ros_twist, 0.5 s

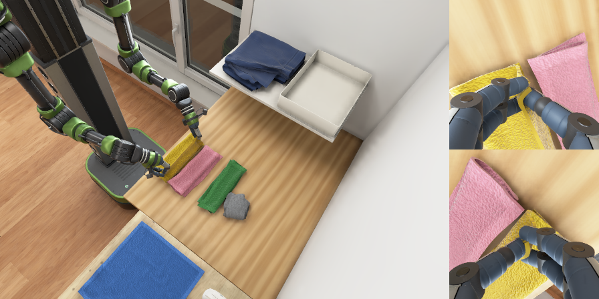R 541 -65 77, 21 18 -96, -67 -69 -27, 0, tips 0 -3 143, 12 4 147, -12 1 145. L 529 183 75, 32 1 -95, 88 -39 29, 0, tips 0 5 146, 12 -5 146, -12 -6 147. Base. Camera 1077 -370 1241, -30 43 -85, 77 64 5

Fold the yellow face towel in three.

right_twist: {linear: {x: -0.055, y: -0.004, z: -0.032}, angular: {x: 0.28, y: -0.28, z: -0.10}}
right_gripper: {position: 0.000}
right_thumb: {thumb_x: 0.000, thumb_y: 0.000, thumb_z: 0.000}
right_index: {index_x: 0.000, index_y: 0.000, index_z: 0.000}
right_middle: {middle_x: 0.000, middle_y: 0.000, middle_z: 0.000}
left_twist: {linear: {x: -0.052, y: -0.003, z: -0.030}, angular: {x: -0.25, y: -0.31, z: -0.01}}
left_gripper: {position: 0.000}
left_thumb: {thumb_x: 0.000, thumb_y: 0.000, thumb_z: 0.000}
left_index: {index_x: 0.000, index_y: 0.000, index_z: 0.000}
left_middle: {middle_x: 0.000, middle_y: 0.000, middle_z: 0.000}
cmd_vel: {linear: {x: 0.000, y: 0.000}, angular: {z: 0.000}}
